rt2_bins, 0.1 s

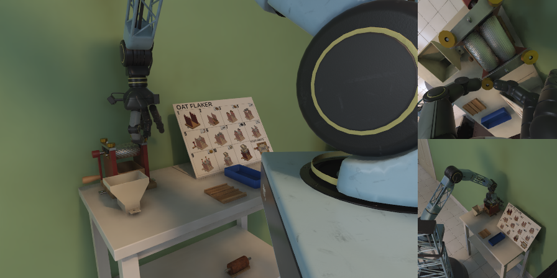R 517 -557 963, 0 0 -100, -1 -100 0, 21, tips 0 -23 158, 30 125 157, 0 21 161, -30 124 157. Base. Camera 216 295 1155, 9 -97 -22, -100 -9 -4

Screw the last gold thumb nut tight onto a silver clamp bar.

0 128 128 128 127 128 128 246 128 133 125 128 126 130 128 123 124 128 125 130 128 128 128
